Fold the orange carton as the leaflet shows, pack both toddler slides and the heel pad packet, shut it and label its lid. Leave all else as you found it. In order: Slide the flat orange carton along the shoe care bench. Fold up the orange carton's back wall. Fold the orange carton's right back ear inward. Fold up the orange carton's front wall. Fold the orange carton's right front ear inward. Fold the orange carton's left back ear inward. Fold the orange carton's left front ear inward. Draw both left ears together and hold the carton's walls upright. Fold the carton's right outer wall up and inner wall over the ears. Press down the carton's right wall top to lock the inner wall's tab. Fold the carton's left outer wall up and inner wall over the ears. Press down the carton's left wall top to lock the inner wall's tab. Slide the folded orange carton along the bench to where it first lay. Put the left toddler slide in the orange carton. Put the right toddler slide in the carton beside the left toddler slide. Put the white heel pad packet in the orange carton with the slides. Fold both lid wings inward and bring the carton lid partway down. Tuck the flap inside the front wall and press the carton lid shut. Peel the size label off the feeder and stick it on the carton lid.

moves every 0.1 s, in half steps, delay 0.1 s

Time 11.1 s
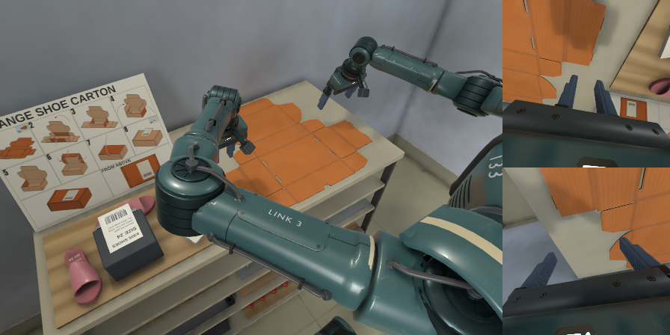C547 R565657467483594528414500450110e633614407 L475648397487597522414500450030e478579311

L490526548507500502500
L489524544505500503500
L492526539505500503500
L497514526
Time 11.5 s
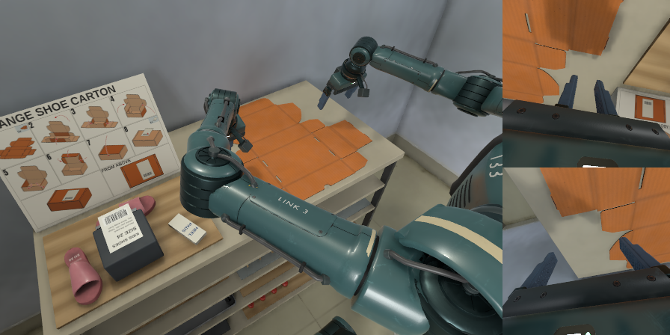C547 R565656467483594528414500450110e633613407 L473655408485595526414500450030e483584321

hold
hold
hold
hold
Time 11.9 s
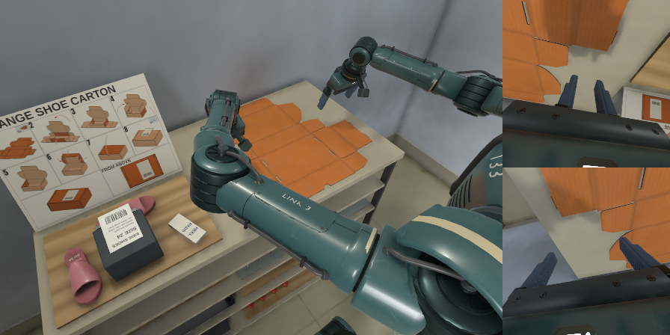C547 R565657467483594528414500450110e633613407 L472657412484595528414500450030e485586323

hold
R504532499499500498460 L502530499
R505562496499502498460e504518493 L502560499
R505564496500502500460 L504562501
R506546498500500500460 L504546501
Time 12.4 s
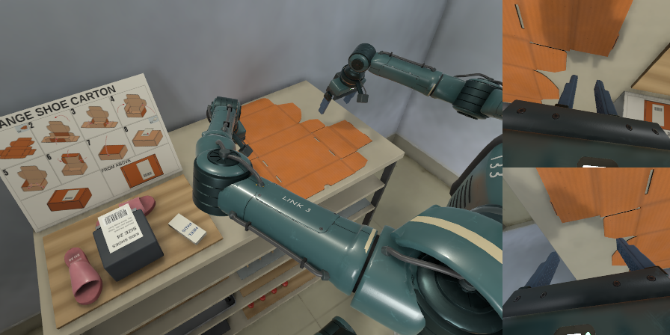C547 R565665467484595528413500450091e634617406 L472665412484595528414500450030e486591324

R504534499500500500460 L504532499
R501528498500500500460 L501526498
R503524495500500500461 L501522498
R506522492 L504520493
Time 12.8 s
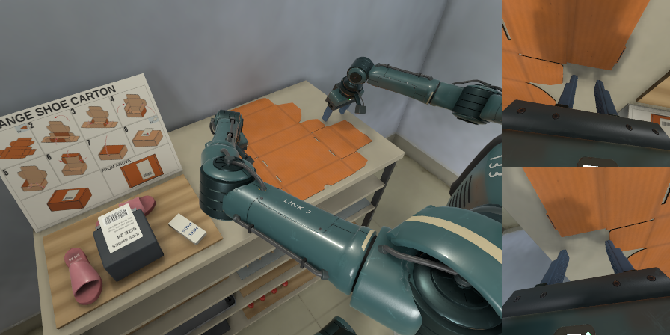C547 R566672466484595528413500450060e634619405 L473671412484595528414500450030e487594325

R516512475 L514512475e486490485
R524506452 L525504456
R531506440 L532504444498502501500
R535506439 L532504444
